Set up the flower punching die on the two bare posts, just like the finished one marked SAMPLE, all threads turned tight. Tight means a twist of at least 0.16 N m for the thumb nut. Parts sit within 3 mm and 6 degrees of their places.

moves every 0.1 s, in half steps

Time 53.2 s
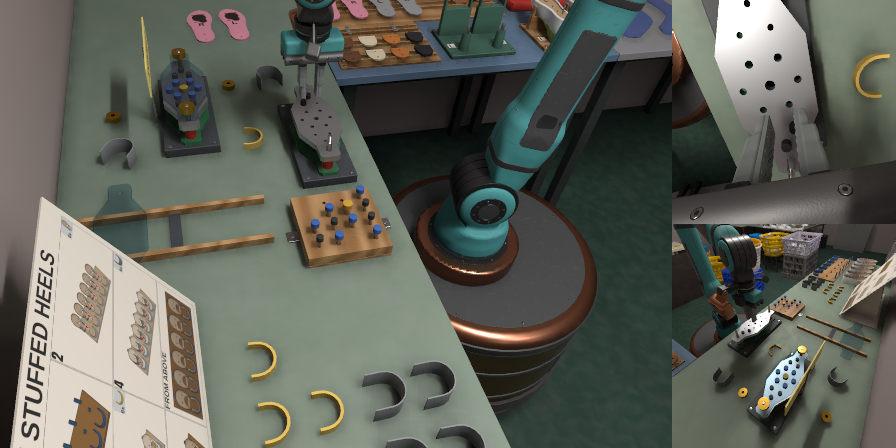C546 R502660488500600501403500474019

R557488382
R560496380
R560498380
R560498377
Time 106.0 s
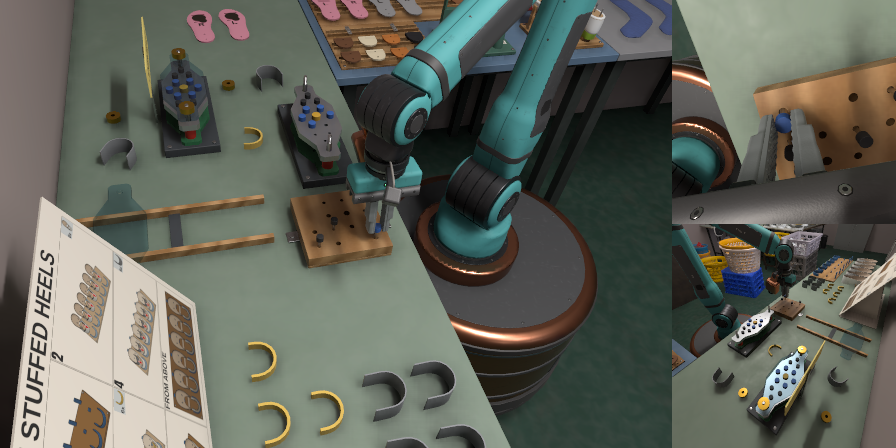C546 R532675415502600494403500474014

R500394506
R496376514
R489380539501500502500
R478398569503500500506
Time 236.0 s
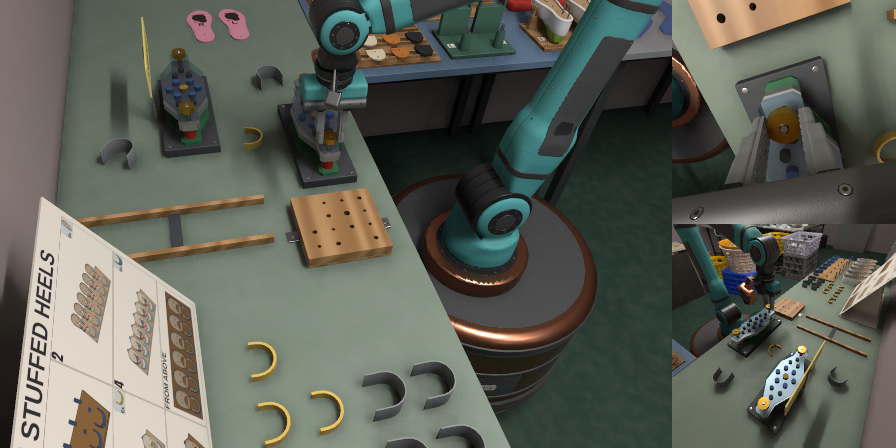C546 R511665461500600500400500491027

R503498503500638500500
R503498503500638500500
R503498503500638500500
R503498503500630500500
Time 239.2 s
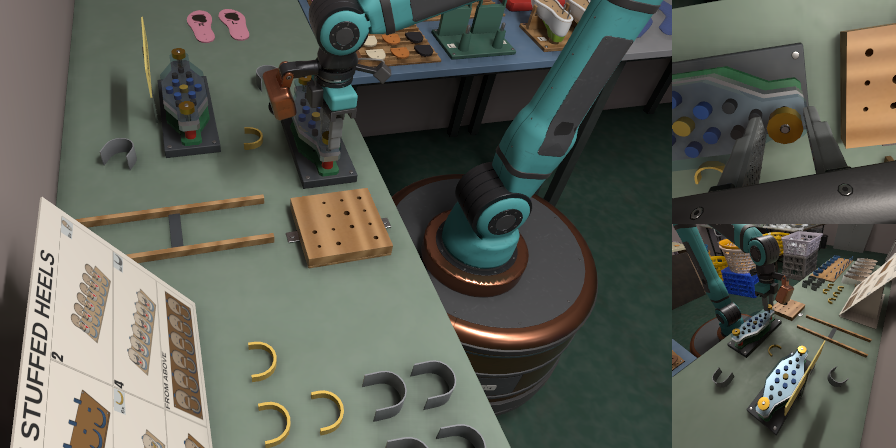C546 R511665461500600500543500410035

R503498500498362501500
R503498500500362500500
R501498502500362500500
R500498500500362500500
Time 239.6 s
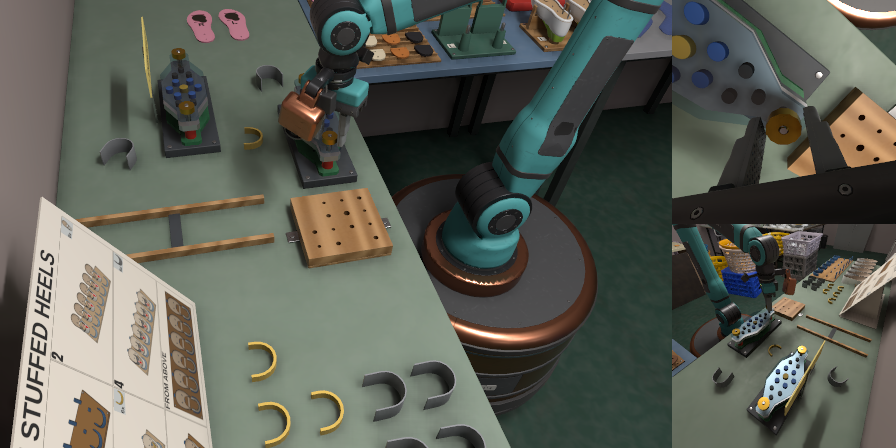C546 R511665461500600500594500467035

R500498500500362500500
R501498502500362500500
R501498502500362500500
R501498502500362500500
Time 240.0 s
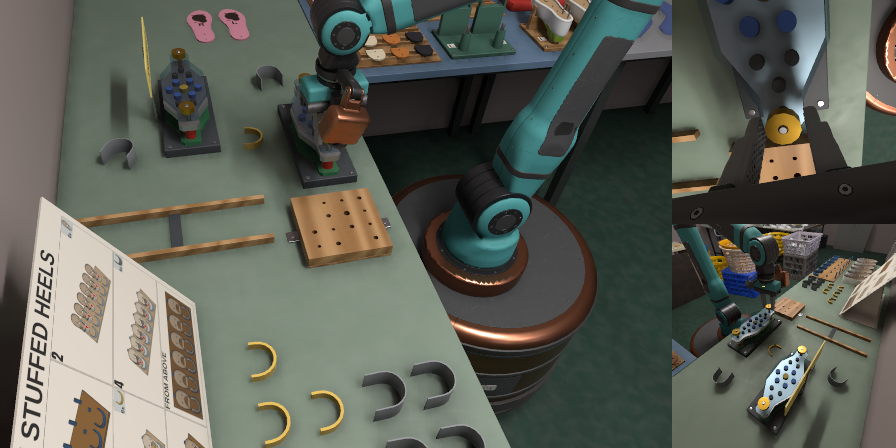C546 R511665461500600500590500543035

R501498502500362500500
R501498502500362500500
R501498502502386499500
R500498500502428499500
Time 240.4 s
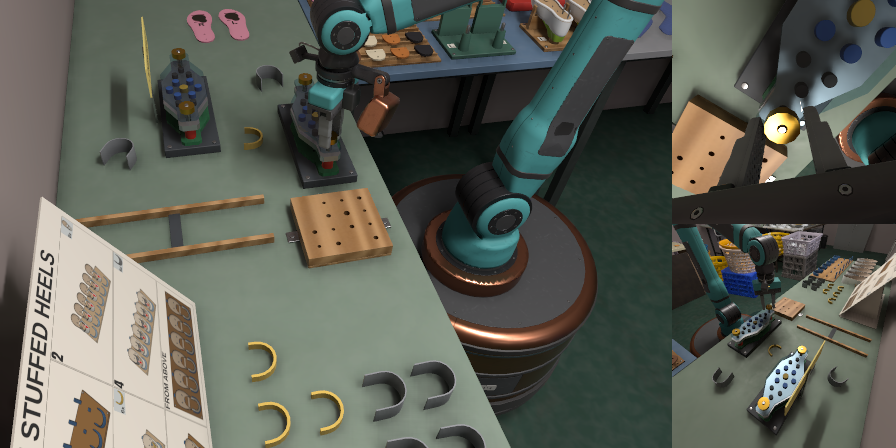C546 R511665461500600500539500592035

hold
R503498500500490500500
hold
hold
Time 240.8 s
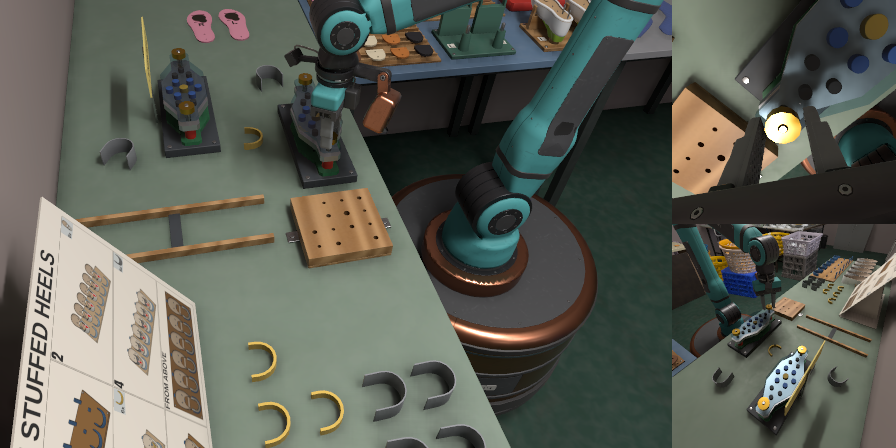C546 R511665461500600500531500595035

R501498502500500500479
hold
hold
hold
R501498502500508500500
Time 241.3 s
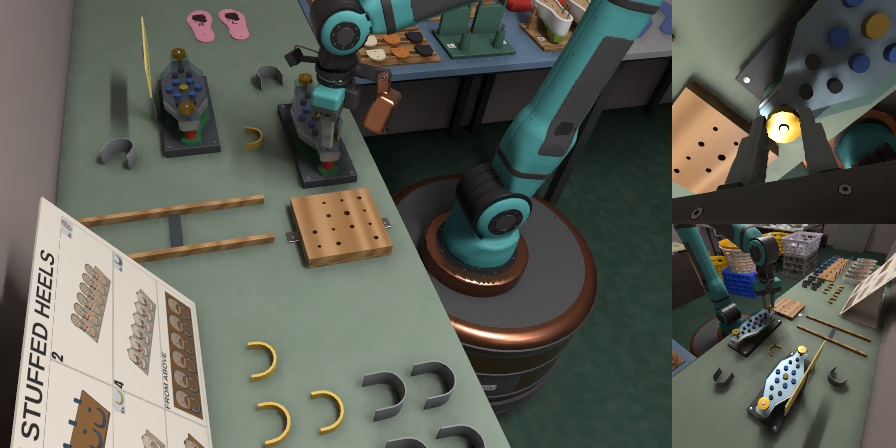C546 R511665461500600500531500595027

R501498502500546500500
R501498502500588500500
R501498502500620500500
R501498502500636500500
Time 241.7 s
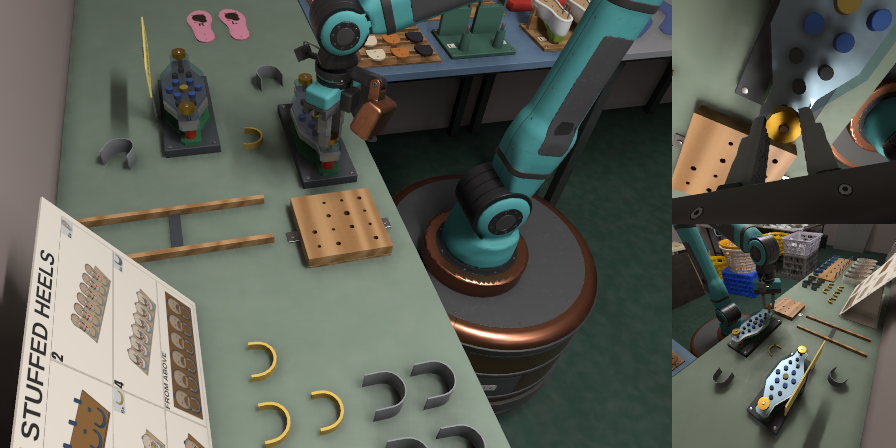C546 R511665461500600500564500577027

R503498503500640500500
R503498503500642500500
R503498503500642500500
R503498503500642500500
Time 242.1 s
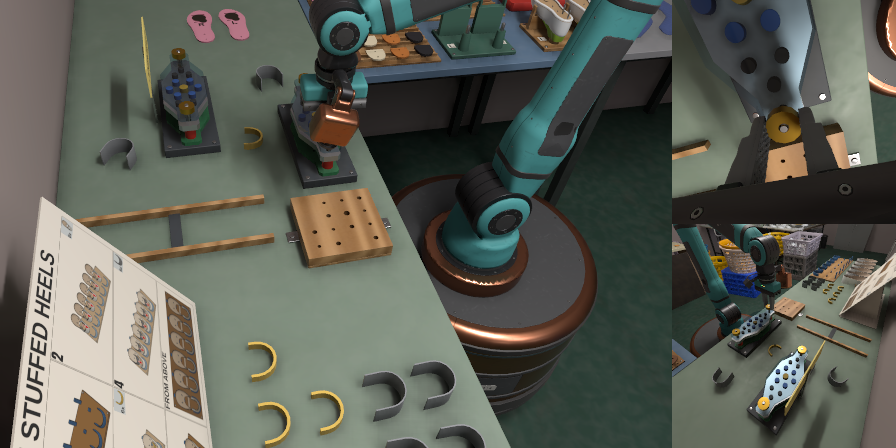C546 R511665461500600500600500509027

R503498503500642500500
R503498503500642500500
R503498503500642500500
R503498503500642500500
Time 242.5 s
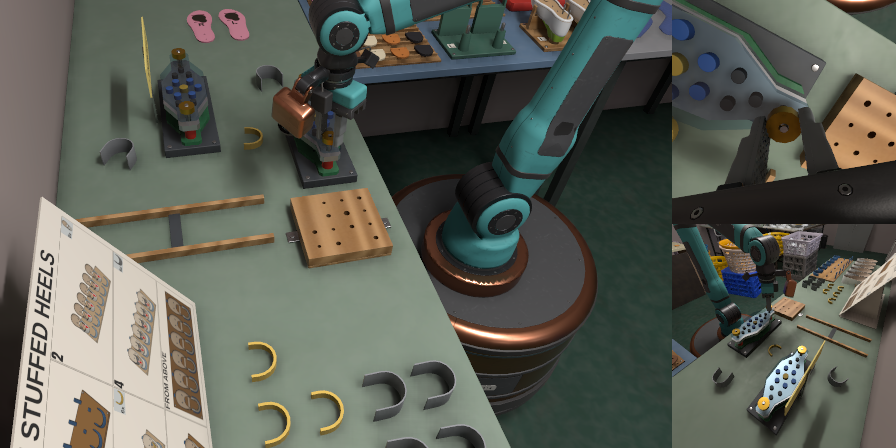C546 R511665461500600500576500435027

R503498503500642500500
R503498503500642500500
R503498503500642500500
R503498503500642500500
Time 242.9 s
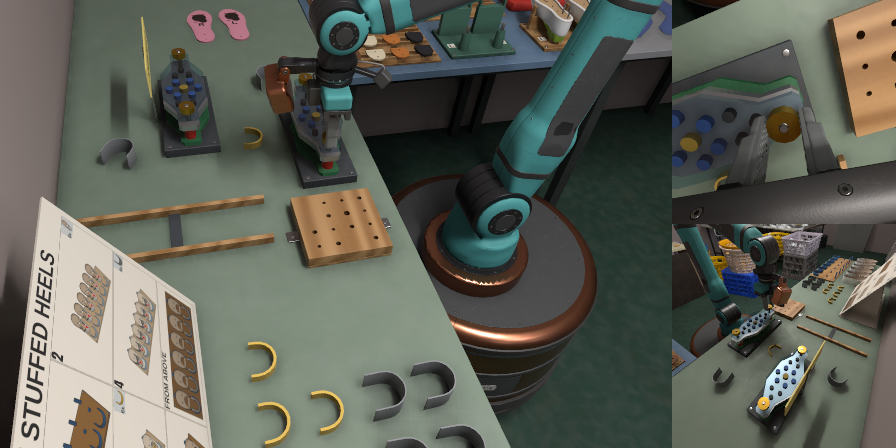C546 R511666461500600500506500400027

R503498503500642500500
R503498503500642500500
R503498503500642500500
R504498502500642500500
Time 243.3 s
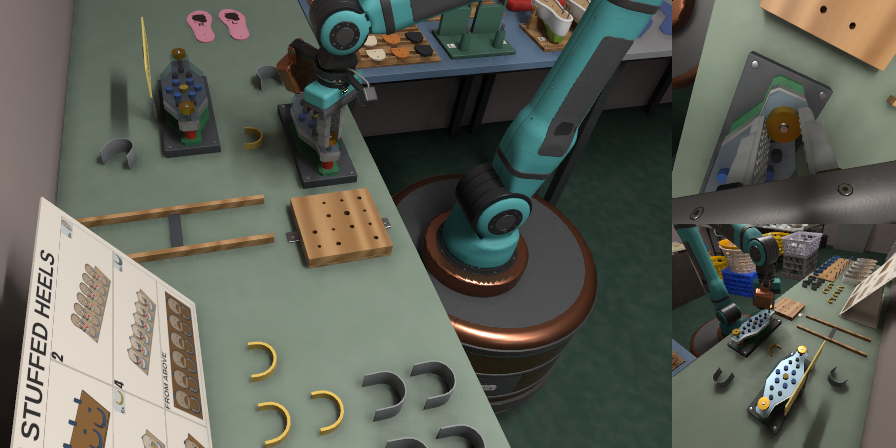C546 R511666461500600500432500426027

R504498502500640500500
R503498500500640500500
R501498502500642500500
R501498502500636500500
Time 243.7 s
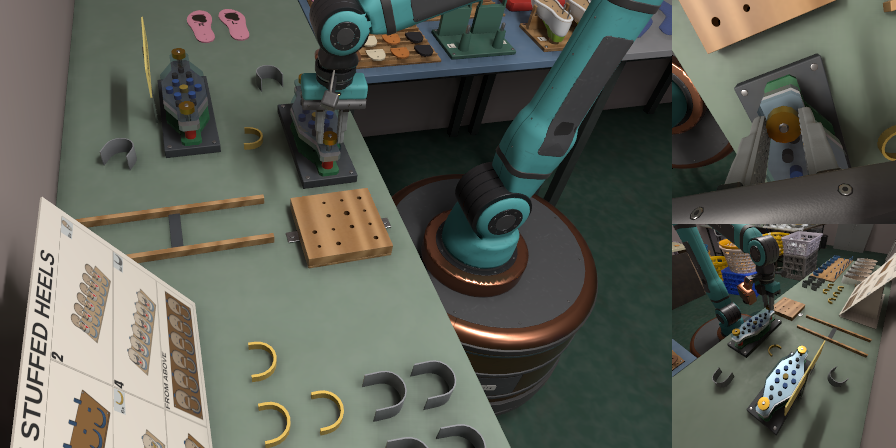C546 R511666461500600500400500497027

R501498502500598500500
R501498502500554500500
hold
hold
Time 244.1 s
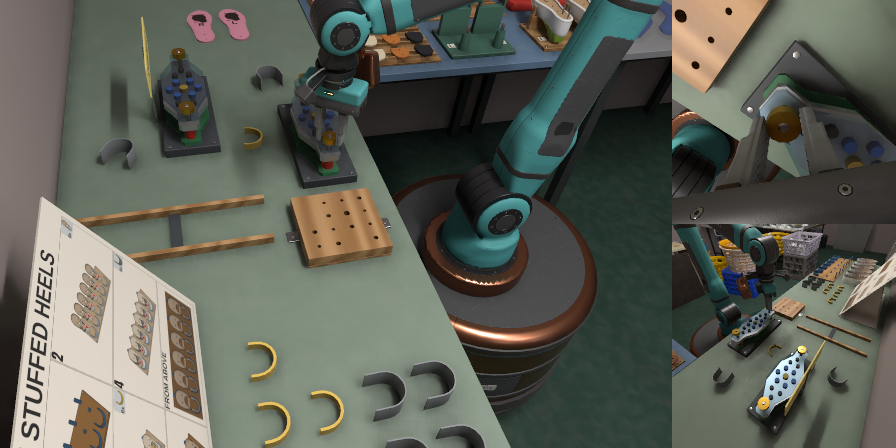C546 R511666461500600500407500538028

hold
hold
R501498502500504500532
hold
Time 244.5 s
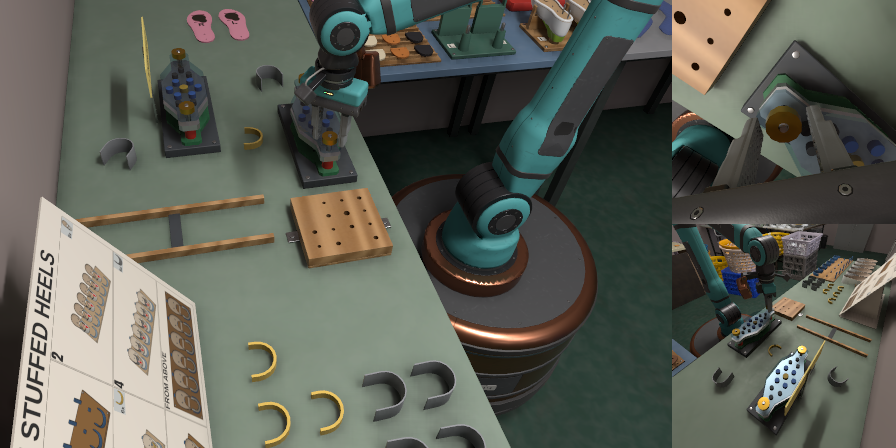C546 R511666461500600500408500539051

hold
hold
R503480500
R503446500
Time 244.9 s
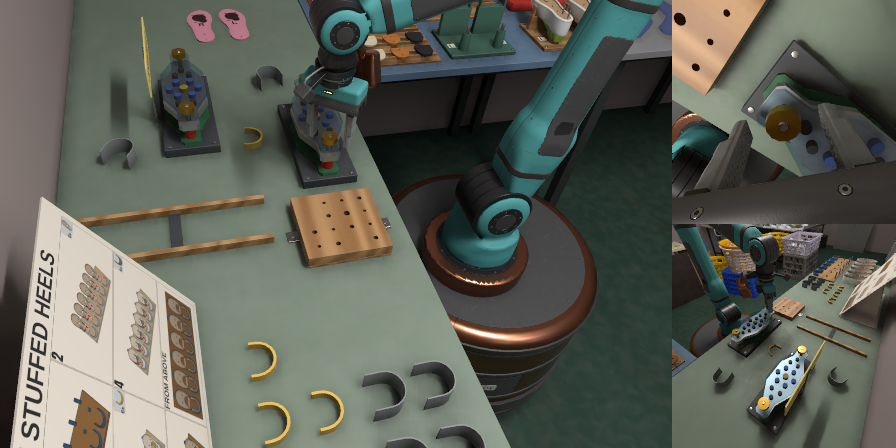C546 R511664461500600500408500540060

R503408500
R501380502
R501376502
R501388502
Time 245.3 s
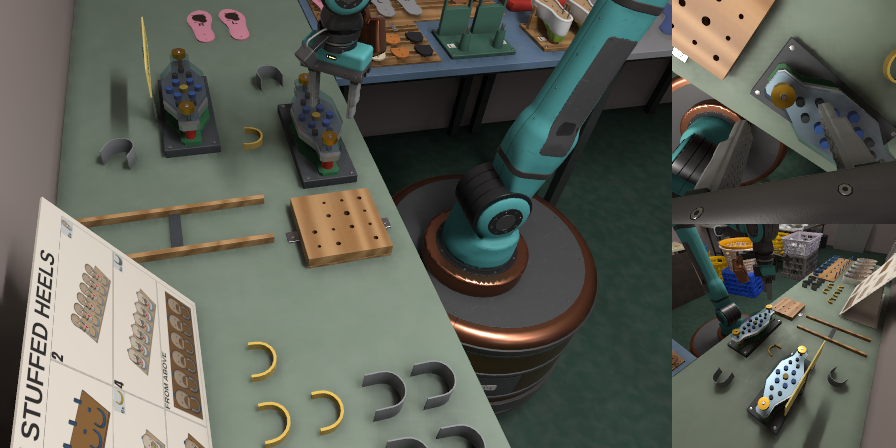C546 R511646461500600500408500540060

R501418502
R501452502
hold
hold
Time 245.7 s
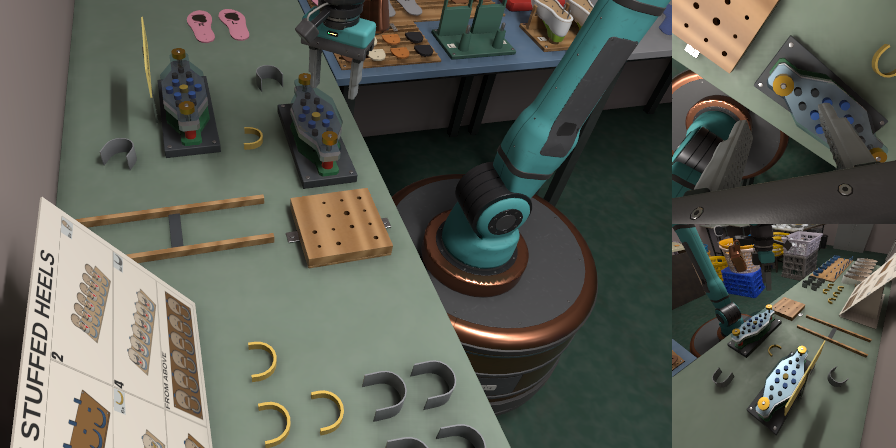C546 R511638461500600500408500540060

hold
hold
hold
hold
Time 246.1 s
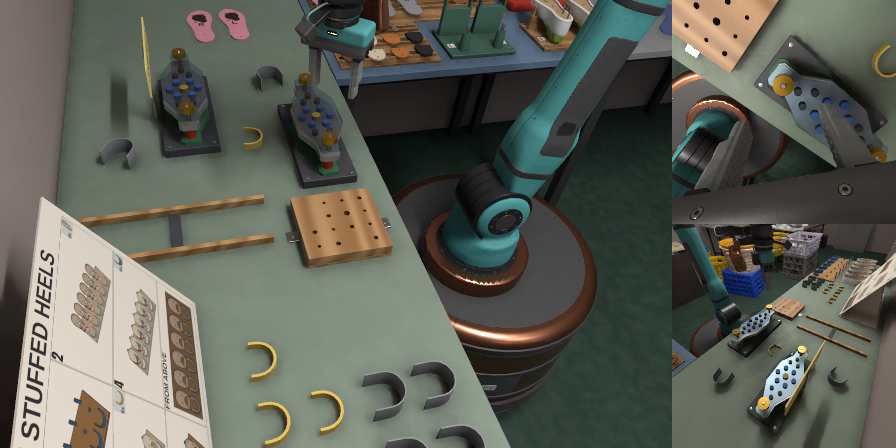C546 R511638461500600500408500540060

hold
hold
hold
hold
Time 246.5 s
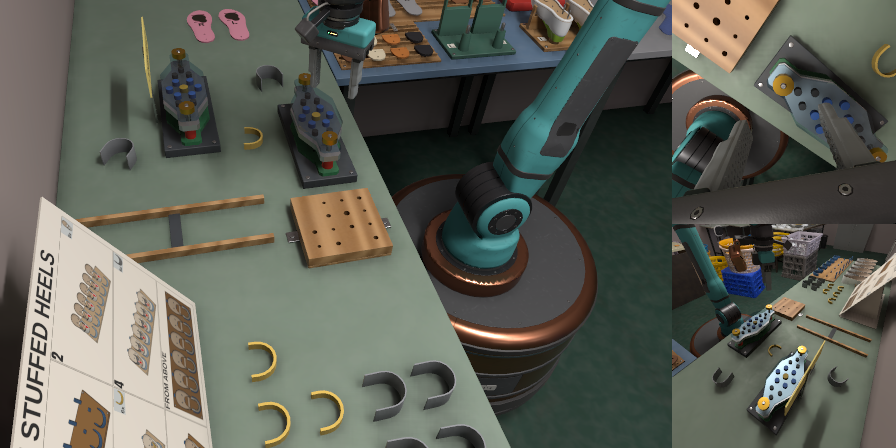C546 R511638461500600500408500540060

done
